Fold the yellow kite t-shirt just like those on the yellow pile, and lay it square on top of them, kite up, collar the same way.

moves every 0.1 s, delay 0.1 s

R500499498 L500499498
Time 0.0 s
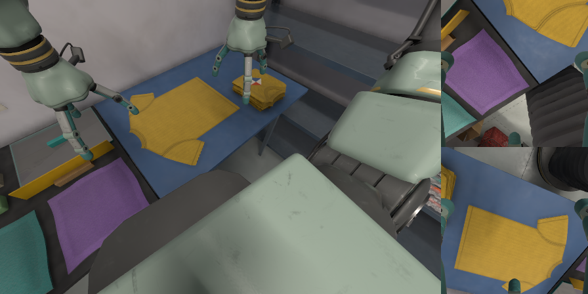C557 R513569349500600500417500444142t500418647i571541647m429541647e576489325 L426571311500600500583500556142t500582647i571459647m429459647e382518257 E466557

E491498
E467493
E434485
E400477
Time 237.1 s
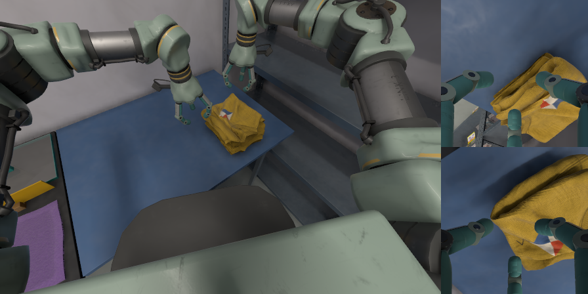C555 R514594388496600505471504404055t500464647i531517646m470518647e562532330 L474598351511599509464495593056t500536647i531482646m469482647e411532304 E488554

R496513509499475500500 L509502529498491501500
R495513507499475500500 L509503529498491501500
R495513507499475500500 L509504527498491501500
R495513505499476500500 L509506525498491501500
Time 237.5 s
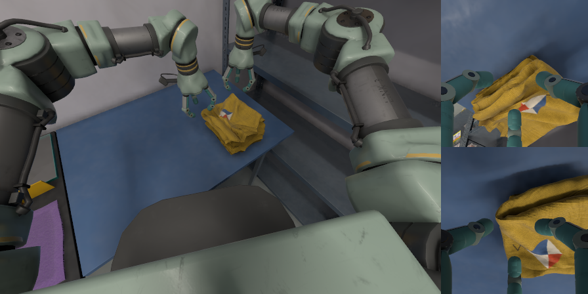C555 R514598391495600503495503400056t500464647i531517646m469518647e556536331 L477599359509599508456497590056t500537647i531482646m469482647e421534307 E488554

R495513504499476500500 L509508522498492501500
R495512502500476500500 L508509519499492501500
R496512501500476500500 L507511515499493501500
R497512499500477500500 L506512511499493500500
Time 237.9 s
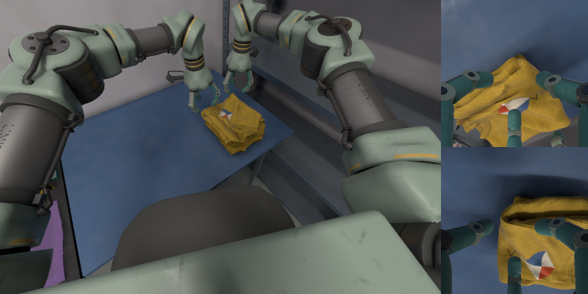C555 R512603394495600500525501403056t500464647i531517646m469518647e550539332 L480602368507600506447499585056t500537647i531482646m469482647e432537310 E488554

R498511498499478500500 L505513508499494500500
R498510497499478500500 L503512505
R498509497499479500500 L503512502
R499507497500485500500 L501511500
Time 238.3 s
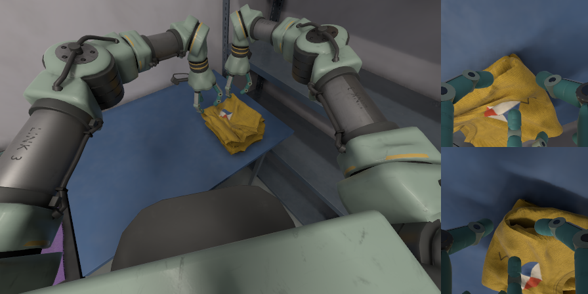C555 R511608394495600498549501413056t500464647i531517646m469518647e547542332 L482606372506600504441500581056t500536647i531482646m469482647e438541310 E488554

R499506496 L501509499
L500506499
hold
R500500497500500500500
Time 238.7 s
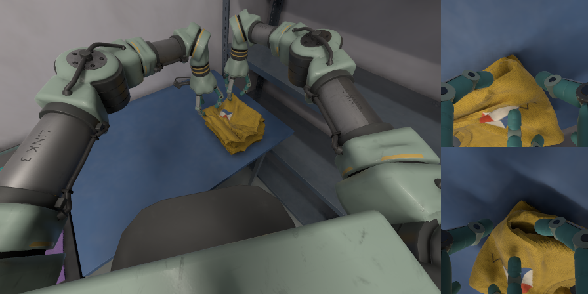C555 R511610394495600497559500420056t500464647i531517646m469518647e546544332 L483610373506600505441500581056t500536647i531482646m469482647e440543311 E488554

R500499497
hold
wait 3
R500498495 L499498496
hold
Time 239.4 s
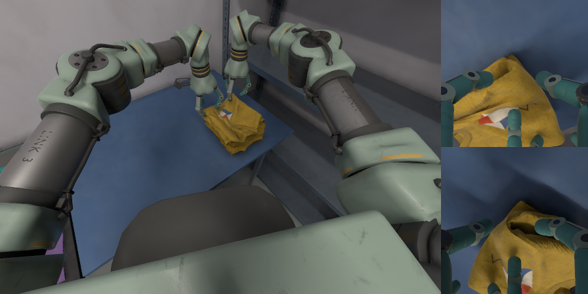C555 R511610394495600497560500420056t500464647i531517646m469518647e545544332 L483610373506600505441500581056t500536647i531482646m469482647e440544311 E488554

hold
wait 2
L499499498
R499501497 L499501498
R499503497 L499503498
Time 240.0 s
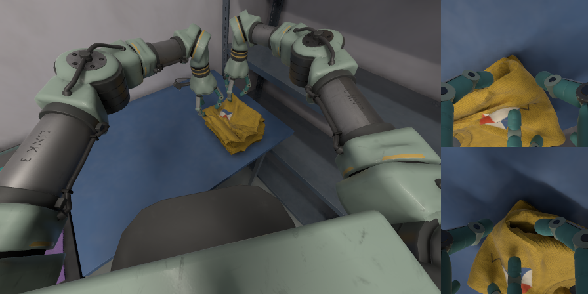C555 R511610393495600497560500420056t500464647i531517646m469518647e546544332 L483610372506600505441500581056t500536647i531482646m469482647e439543311 E488554

R499506497 L499506498
R500506497 L499506498
R500506497 L499506498
R500505497 L499505498
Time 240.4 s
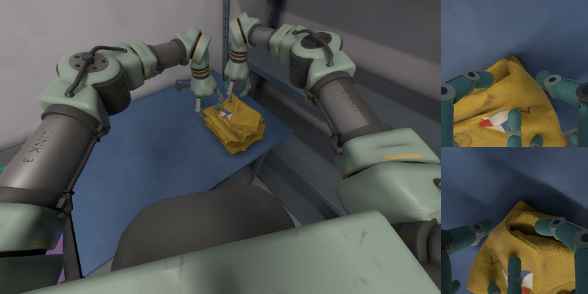C555 R511612393495600497560500420056t500464647i531517646m469518647e546545332 L483612372506600505441500581056t500536647i531482646m469482647e439545311 E488554

R500504497 L499505498
R500503497 L499504497
R500503497 L499504497
R500503497 L499503497
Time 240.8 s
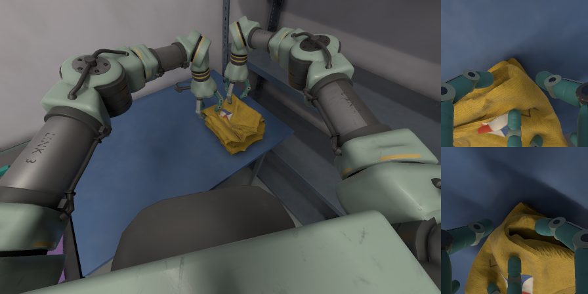C555 R511614393495600497560500420056t500464647i531517646m469518647e546546332 L483614372506600505441500581056t500536647i531482646m469482647e439546311 E488554

R500503497 L499503498
R500503497 L499502498
R499502497 L499502498
R499502497 L499502498
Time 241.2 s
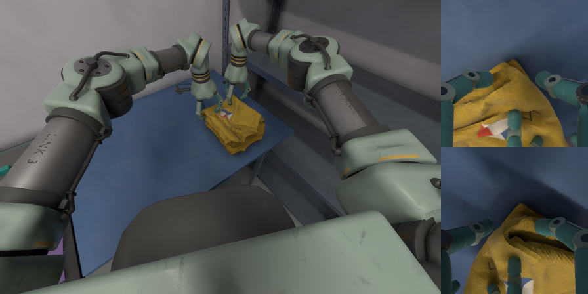C555 R511615393495600497560500420056t500464647i531517646m469518647e546547332 L483615372506600505441500581056t500536647i531482646m469482647e439547311 E488554

hold
hold
hold
hold
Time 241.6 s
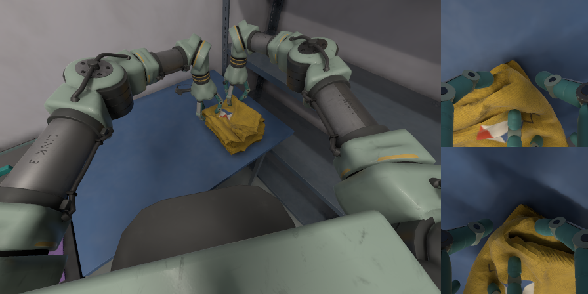C555 R511616393495600497560500420056t500464647i531517646m469518646e546548332 L482616372506600505441500581056t500536647i531482646m469482647e439547311 E488554

Rt500505500i496498500m504498500 L500499497t500495500i496502501m505503500
R501499496
Rt500505500i496498500m504498500 L500499496t500495500i496502500m505503500
R501499495t500505500i496498500m504498500 L500499496t500495500i495503500m505503500
Rt500505500i496498500m504498500 Lt500495500i495503500m505503500
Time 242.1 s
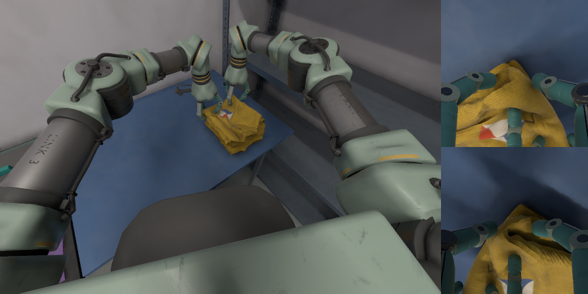C555 R511617393495600497560500420046t500469647i527515646m473516646e546548332 L483616372506600505441500581046t500531647i528484647m474485647e439547311 E488554

R501499495t500505500i496498500m504498500 L500499497t500495500i495503500m505503500
Rt500505500i496498500m504497500 L500499497t500495500i495503500m505503500
R501499496t500505500i496498500m504497500 L501499496t500495500i495503500m505503500
R501499496t500505500i496498500m504497500 Lt500495500i495503500m506503500
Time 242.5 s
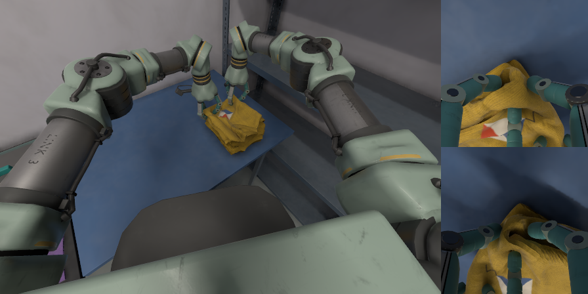C555 R511617393495600497560500420036t500475647i523513646m477514647e548547333 L483616372506600505441500581035t500525647i523487647m478488647e439547311 E488554

R501498496t500505500i496498500m504498500 Lt500495500i495503499m506503499
R501498496t500505500i496498500m505498500 L500499497t500495500i494503499m506503499
R501498496t500505500i496498500m505498500 L500499496t500495500m506503499
R501499496t500505500i496497500m505497500 Lt500495500i496502500m506503500
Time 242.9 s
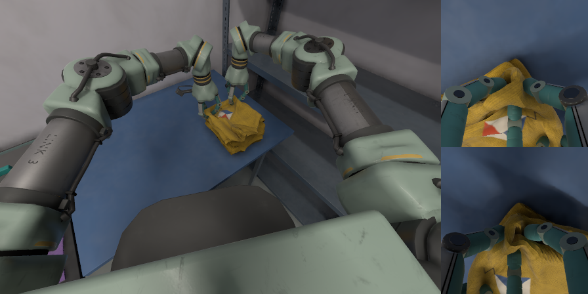C555 R512617392495600497560500420025t500482647i518511646m481511647e549547332 L484617371506600505441500581021t500518647i516491647m484491647e439547311 E488554

R501499496t500505500i496497500m505497500 L500499496t500494500i496502500m506503499
R501499496t500506500i496497500m506497499 Lt500494500i496502500m507503499
Rt500506500i495497500m507496499 L500499496t500494499i495503499m508504498
R501499496t500506500i495497500m507496499 Lt500493499i494503499m504501498
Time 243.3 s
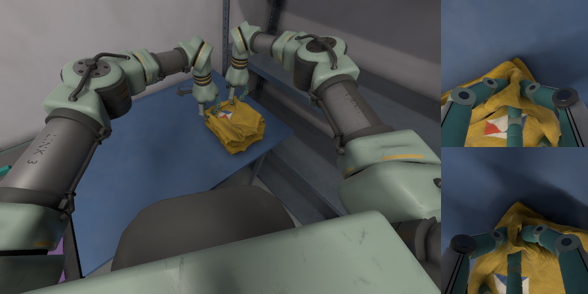C555 R512617392495600497560500420016t500487647i514508647m484509648e550547333 L484616371506600505441500581014t500514648i514492647m486493648e439547311 E488554

Rt500507499i494497499m507496499 L500499496t500497499i494503499m503501498
R501499497t500503498i494496499m504498498 Li494504499
Ri493495499 Li493504498
Ri493495498 Li493504498
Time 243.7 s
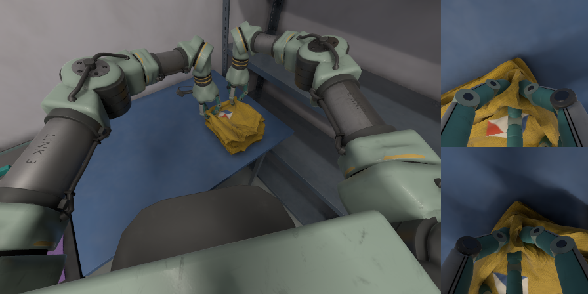C555 R512616391495600497560500420012t500489648i511508648m486508649e550547333 L484616370506600505441500581012t500513648i511494648m485492648e438547311 E488554

Rt500508497i492494495m509495496 Li495503499
Rt500518491i480488486m522488487 Lt500487494i485509491m516508491
Rt500526484i470482475m532482476 Lt500478487i474515480m528515481
Rt500528481i468480471m534481472 Lt500471481i467519469m535519471
Li468519471m534519473
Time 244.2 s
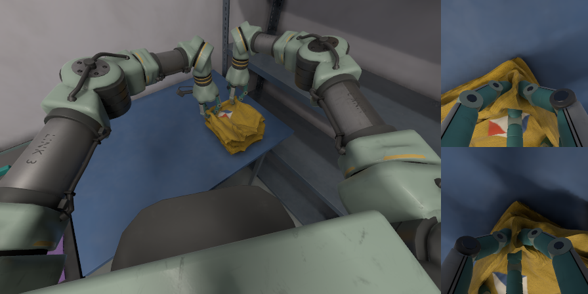C555 R512617391495600496560500420006t500491647i508507647m489506647e550547333 L484616370506600505441500581007t500511647i508494647m487493647e438547311 E488554

Lt500473482
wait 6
R501495497 L499495498500499501500
R501491497 L499491497
R501487496501500500500 L500487497
R501485496 L500486496
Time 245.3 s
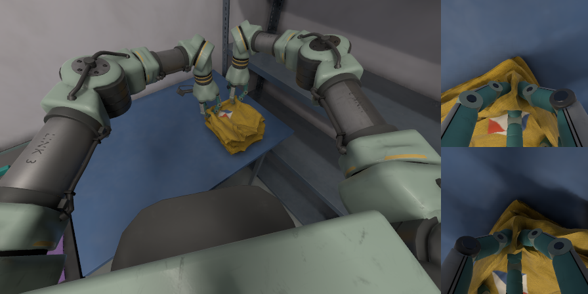C555 R512616391495600496560500420005t500491647i508507647m489506647e551546332 L484616370506600505440500580006t500510647i507494647m488493647e439546311 E488554

R501482496 L500484496501499501500
R501481496501500500500 L500483496
R502480496 L500481496
R502480495501500501500 L500481495
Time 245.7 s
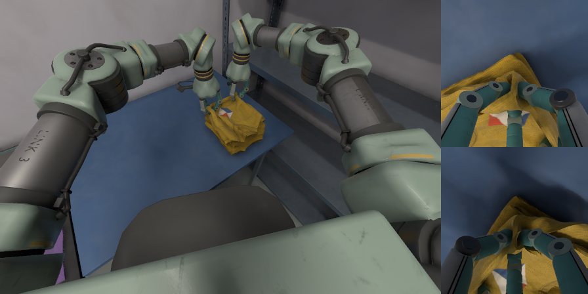C555 R512611390495600497560501420005t500491646i507508647m489506647e553543332 L485611370505600506440498580006t500510647i507494647m488493647e438543311 E488554

R502479495 L501480495501500500500
R502478495501500501500 L501479495
R502477495 L502478495501501501500
R502476494 L501477495
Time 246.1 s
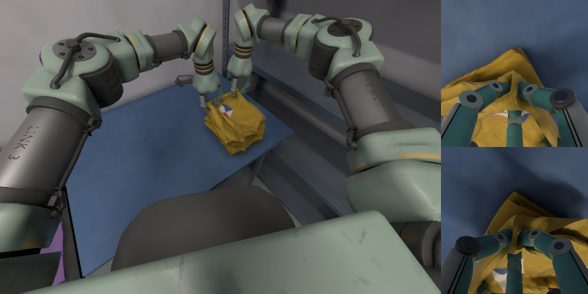C555 R513605389494600498560502420005t500491646i507508647m489506647e556539331 L485605369505600506440498580006t500510647i507494647m488493647e438539310 E488554

R502476493501500501500 L502476494501501501500
R503475493502501501500 L502476494501500501500
R504475493 L503475493
R504474493 L503474493501500501500
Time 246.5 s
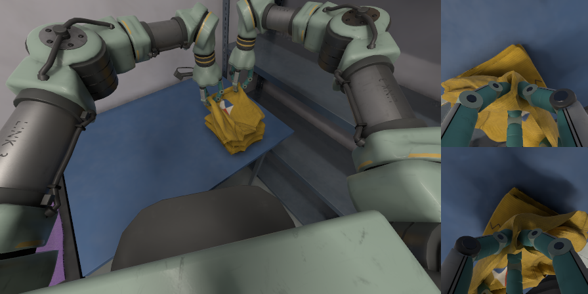C555 R514598388493600499560504420005t500491646i507508647m489506647e559535330 L486598368504600507440496580006t500510647i507494647m488493647e438534310 E488554

R504474492501500501500 L503474492502500501500
R504473491502500501500 L503473491
R505473490 L503473491502500501500
R505472490502501501500 L504473491502501501500
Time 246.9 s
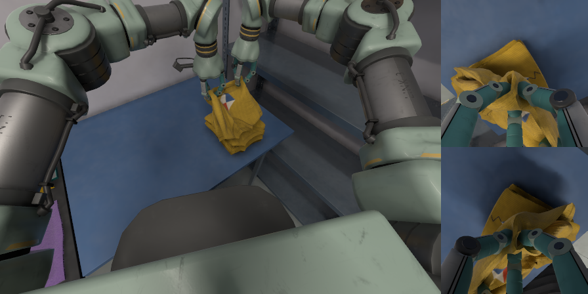C555 R515591386492600501559505420005t500491646i507508647m489506647e562530329 L487591366503600509440494580006t500510647i507494647m488493647e438529308 E488554

R505472490 L504472490
R505472490501501501500 L504472489501501501500
R504472489501500501500 L503472489
R504471488 L503472489501501501500
